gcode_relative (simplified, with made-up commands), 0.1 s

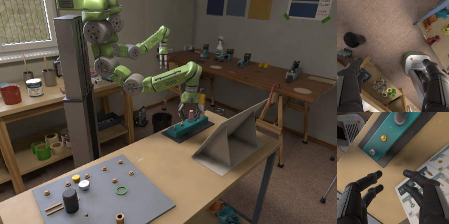R 535 -307 162, 0 1 -100, 100 -5 0, 45, tips 18 -30 147, 18 31 147, -18 31 147, -18 -31 147. L 415 457 233, 0 0 -100, 0 -100 0, 126, tips 18 74 147, 18 -74 147, -18 -74 147, -18 74 147. Base. Camera 360 -1446 751, 5 90 -44, 100 -4 2

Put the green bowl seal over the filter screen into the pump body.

T1 G91 G1 X-10.3 Y-25.5 Z-0.7 A-0.1 B-0.2 C0.0 S45.4
